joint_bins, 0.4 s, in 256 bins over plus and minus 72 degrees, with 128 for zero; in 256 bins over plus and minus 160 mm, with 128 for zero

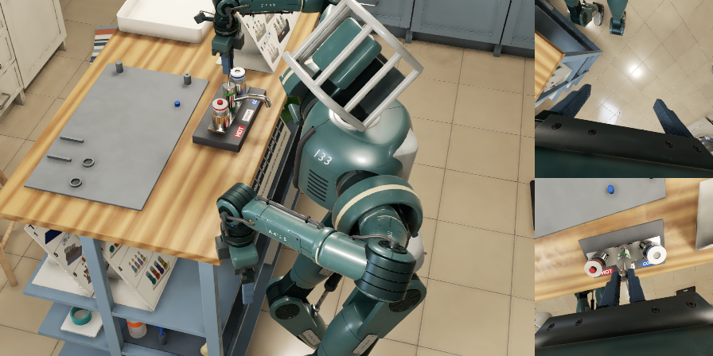R joints 76 122 -66 120 -78 96 32, 204 -522 191, 0 0 -100, -53 -85 0, 15. L joints -26 127 46 123 125 -83 53, 343 236 257, 0 0 -100, 0 100 0, 110. Torso joints 403. Base. Camera 529 1164 1485, -18 -68 -71, -97 25 0

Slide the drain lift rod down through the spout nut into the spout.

126 129 117 131 123 116 128 22 128 128 128 128 128 128 128 255 128 128 128 128
